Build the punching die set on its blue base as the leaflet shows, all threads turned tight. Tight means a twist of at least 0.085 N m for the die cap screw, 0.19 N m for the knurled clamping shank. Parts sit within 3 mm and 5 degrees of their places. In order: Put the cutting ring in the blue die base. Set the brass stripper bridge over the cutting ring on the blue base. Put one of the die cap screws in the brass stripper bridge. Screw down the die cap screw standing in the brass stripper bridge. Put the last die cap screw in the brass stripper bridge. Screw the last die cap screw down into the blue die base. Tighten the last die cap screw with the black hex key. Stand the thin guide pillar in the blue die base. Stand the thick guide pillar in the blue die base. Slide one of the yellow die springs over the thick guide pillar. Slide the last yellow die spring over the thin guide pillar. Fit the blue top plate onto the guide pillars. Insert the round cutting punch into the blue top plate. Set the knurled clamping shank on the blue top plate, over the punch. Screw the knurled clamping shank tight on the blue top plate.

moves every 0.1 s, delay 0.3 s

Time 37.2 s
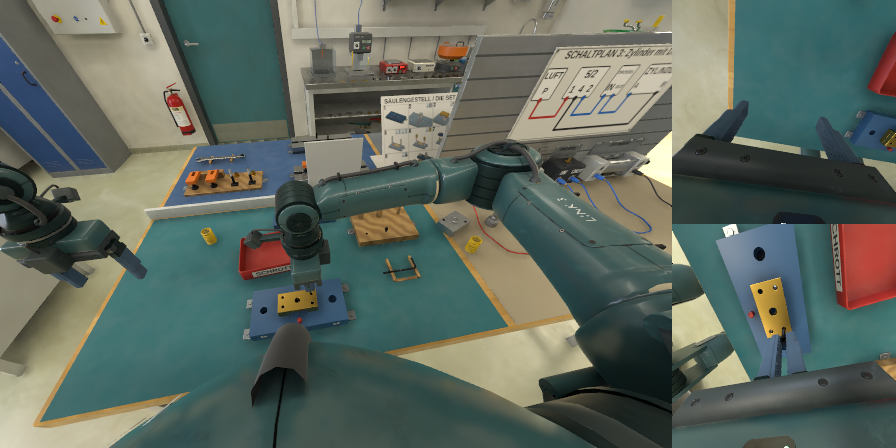C545 R485607311500600499482501598009e559544321 L392593307500600500599500517095e366529237 E490545

R501506500
R500506500
hold
hold
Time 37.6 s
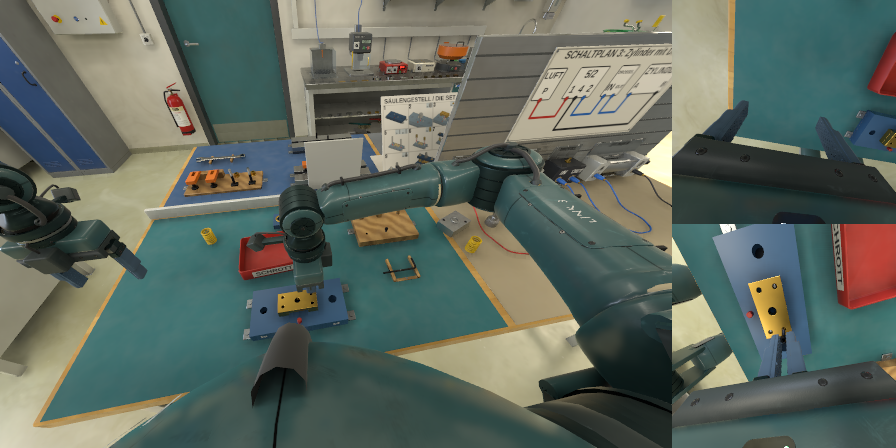C545 R486608311499600500482500598009e560545321 L392593307500600500599500517095e366529237 E490545

R500500500
hold
R500501500
R500506500
R500512500
R500512500
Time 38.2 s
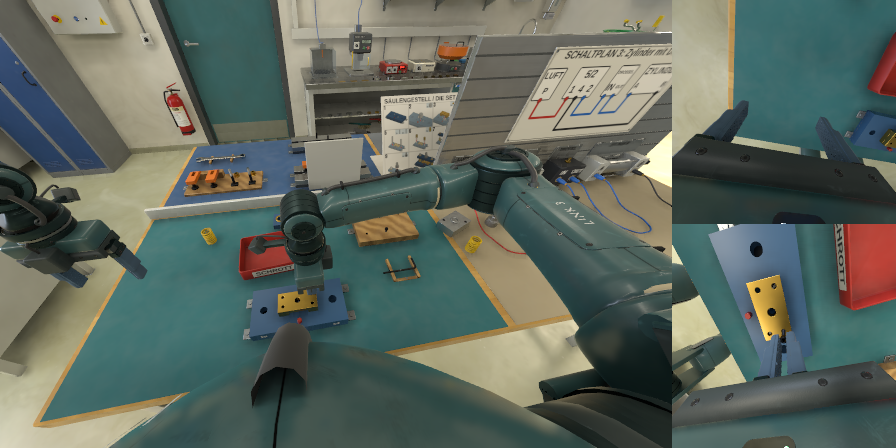C545 R486610311500600500482500598009e560546321 L392593307500600500599500517095e366529237 E490545

R500508500
R500504500
hold
hold
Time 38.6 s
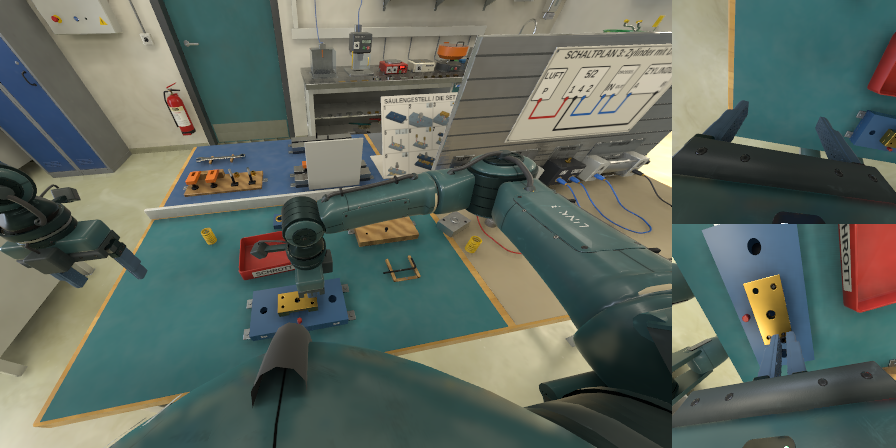C545 R486614311499600500482500598009e560548321 L392593307500600500599500517095e366529237 E490545

R500501500500523500500e500500500
R500501500500546500500
R500501500500556500500
R501501500500556500500
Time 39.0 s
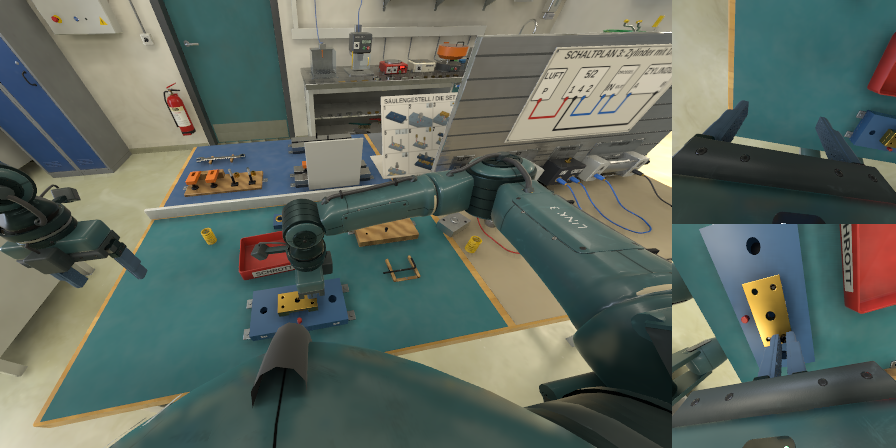C545 R486614311499600500484500599009e560549321 L392593307500600500599500517095e366529237 E490545

R501501500499557500500e502506499
R501501501499557500500
R501501501500556500500
R501501501500557500500
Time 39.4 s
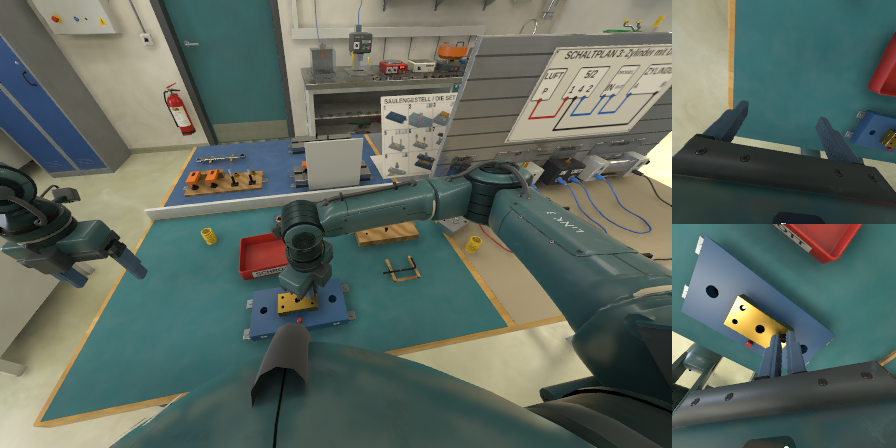C545 R486615311500600501560499580009e560551320 L392594307500600500599500517095e366529237 E490545

R501501501500557500500
R501501501500557500500
R502501501500557500500e502507498
R502501501500557500500
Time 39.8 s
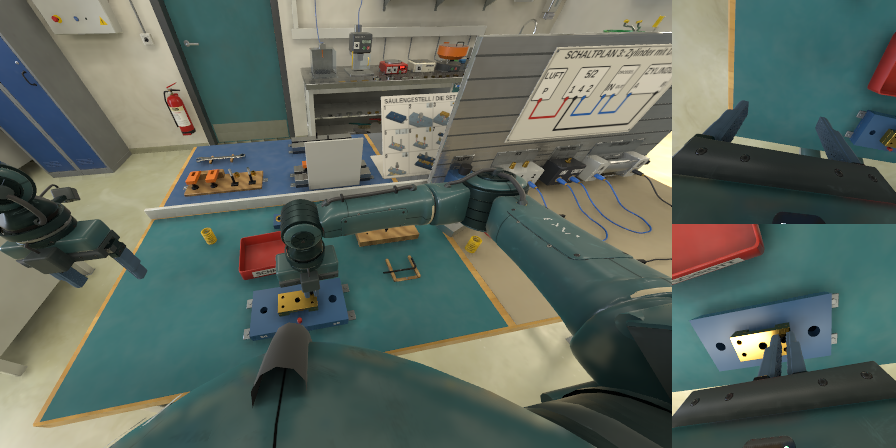C545 R486614311500600500599500511009e560554320 L392593307500600500599500517095e366529237 E490545

R502501501500558499500
R502501501499553499500
R502500501500534499500
R502500500500514499500
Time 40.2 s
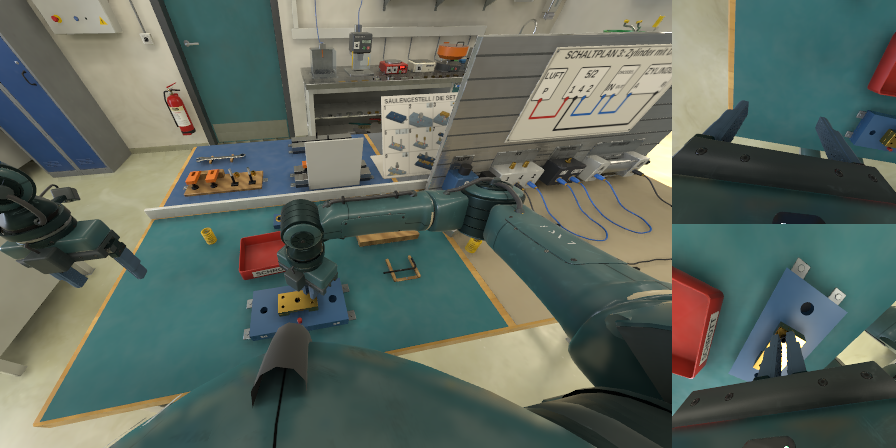C545 R486614311500600500577500436009e561558319 L392593307500600500599500517095e366529237 E490545

hold
hold
R503500500500500500510
R503500500500500499508
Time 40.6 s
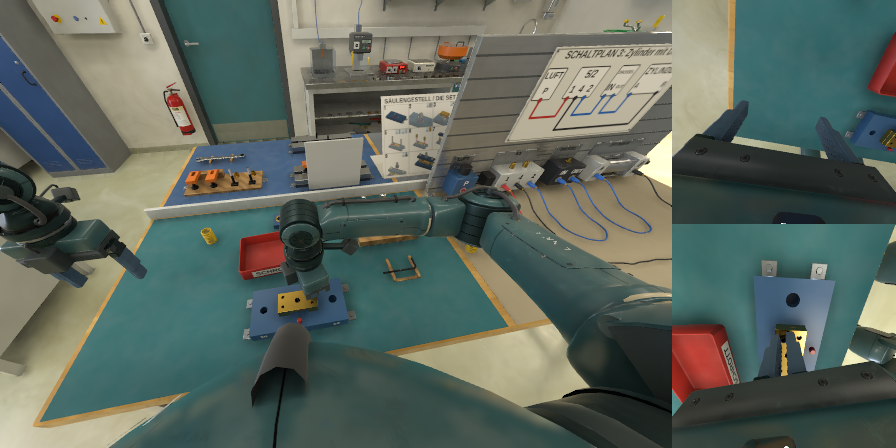C545 R485614311500600500544500410009e560562317 L392593307500600500599500517095e366529237 E490545

hold
R499500500500499500500
R499500500500496500500
R500500500500477500500
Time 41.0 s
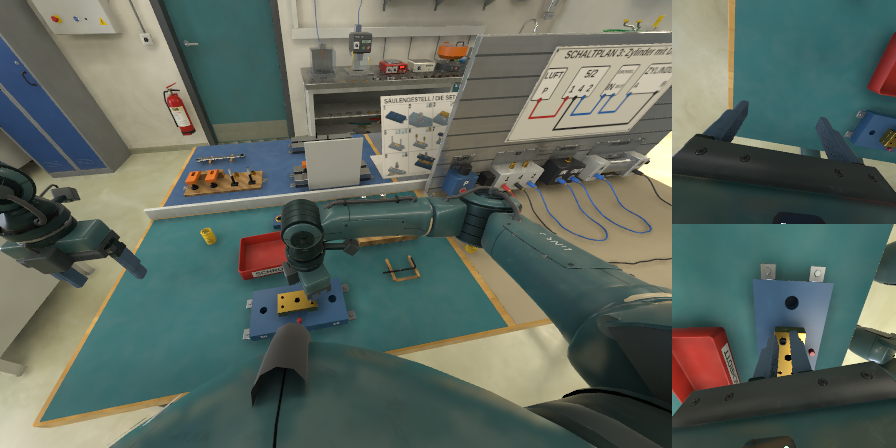C545 R486614311501600500544500410017e560562317 L392593307500600500599500517095e365529237 E490545

R500500500500457500500e500490503
R500500500500446500500
R500500501500444500500
R501500500500444500500e500489503
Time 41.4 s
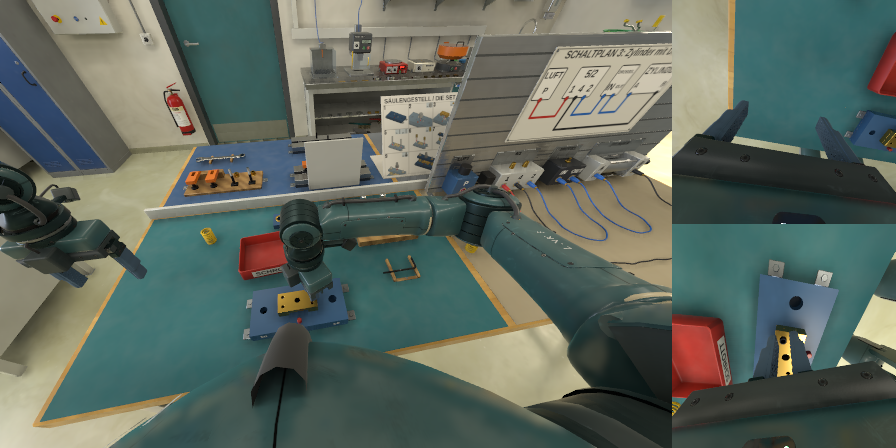C545 R486614311501600500562500422017e560561318 L392593307500600500599500517095e366529237 E490545

R500500500500443500500
R500500500500443500500
R499500500500443500500e499489503
R500500500501444500500
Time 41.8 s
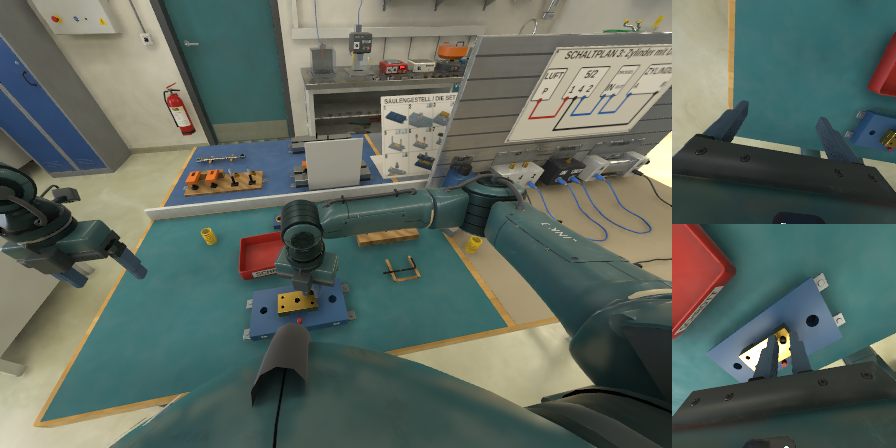C545 R486615311500600500600500491017e560557319 L392594307500600500599500517095e366529237 E490545

R500500500501444500500
R500500500500444499500
R500500500500443499500e498490502
R500500500500444500500
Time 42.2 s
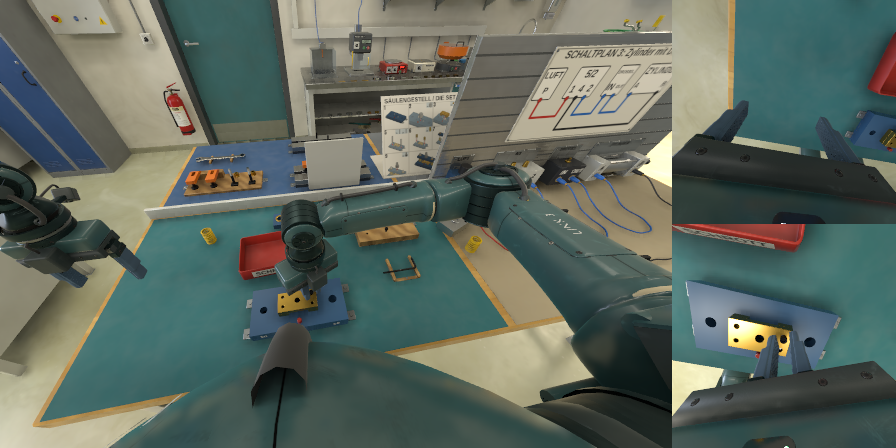C545 R486615311500600501574500567017e560552320 L392593307500600500599500517095e366529237 E490545

R500499500500444500500
R500500500500443500500
R500500500500443500500e498492501
R500500500500443500500
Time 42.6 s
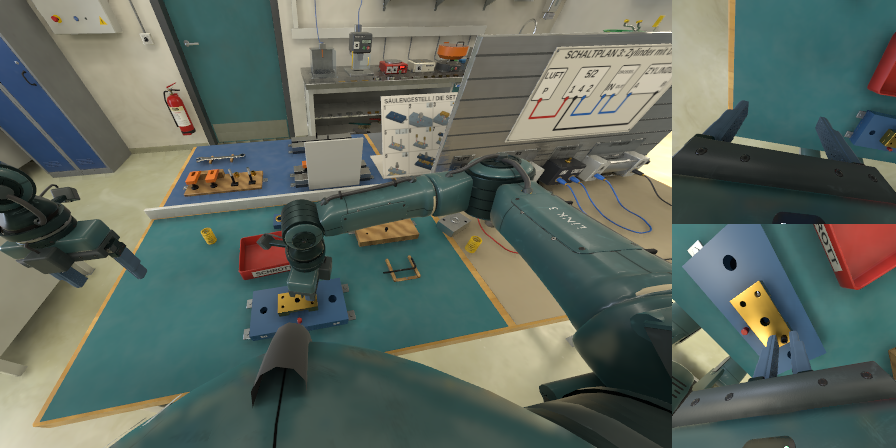C545 R486615311499600500503500600017e560549321 L392593307500600500599500517095e366529237 E490545

R500500500501443500500
R500500500501444500500
R500500500500444500500e498492501
R500500500500444500500
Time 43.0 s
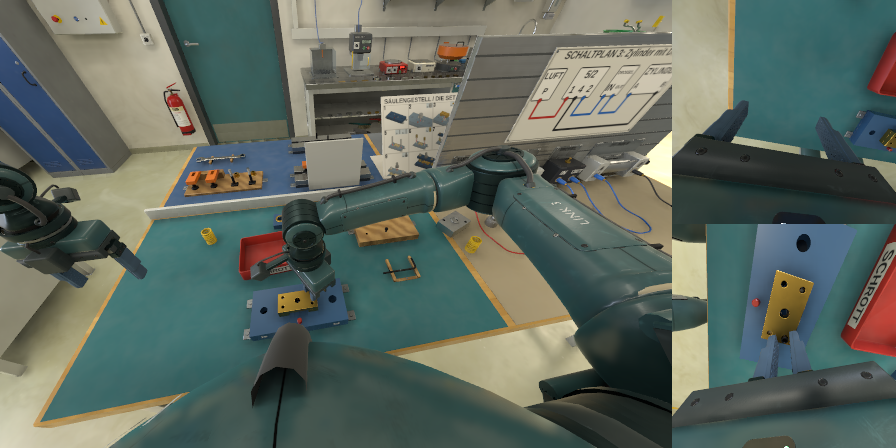C545 R486615311500600500429500570017e559546321 L392594307500600500599500517095e366529237 E490545

R500500500500443500500
R500500500500443500500
R500500500501444500500e498492501
R500500500501444500500 Le500500500
